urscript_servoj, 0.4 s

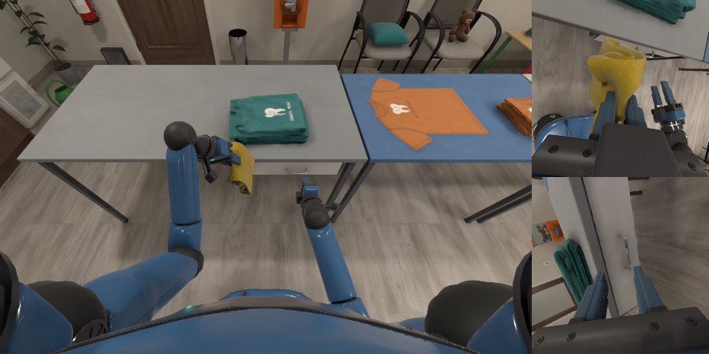R joints -13 -11 109 -18 -40 -69, 550 -154 784, 86 -1 -50, -50 1 -86, 38. L joints -1 18 118 29 -112 18, 546 105 940, 32 -46 -83, -8 -88 46, 17. Torso joints 591. Base. Head 0 56. Camera 101 0 1505, 56 0 -83, 0 -100 0
servoj([-0.2224, -0.1992, 1.8999, -0.3119, -0.6938, -1.2090]) # right
rq_move(153) # right
servoj([-0.0191, 0.3180, 2.0577, 0.5121, -1.9533, 0.3140]) # left
rq_move(208) # left
set_torso([0.591])
set_base([0.000, 0.000, 0.0000])
set_head([0.0004, 0.9769])

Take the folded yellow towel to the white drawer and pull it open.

servoj([-0.2354, -0.1710, 1.6764, -0.5616, -0.4154, -0.9506]) # right
rq_move(164) # right
servoj([0.0059, 0.3199, 2.0524, 0.5255, -1.9572, 0.2965]) # left
rq_move(228) # left
set_head([-0.0015, 0.9782])
